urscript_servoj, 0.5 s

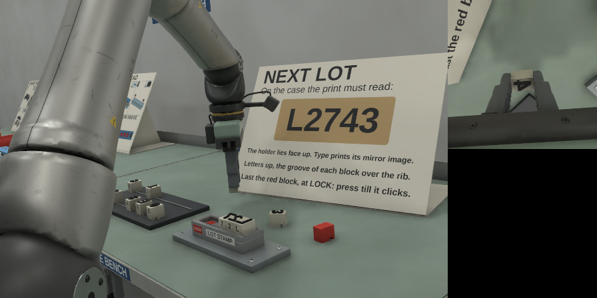R joints -34 33 -2 85 1 62 76, 526 308 908, 0 0 -100, -70 -72 0, 27. Torso joints 417. Camera -65 -405 1150, 61 77 -19, 76 -64 -10
servoj([-0.5931, 0.5754, -0.0387, 1.4779, 0.0205, 1.0868, 1.3244])
rq_move(193)
set_torso([0.417])

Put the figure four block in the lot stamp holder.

servoj([-0.4013, 0.3562, 0.1716, 1.7692, -0.0733, 1.0250, 0.3548])
rq_move(255)
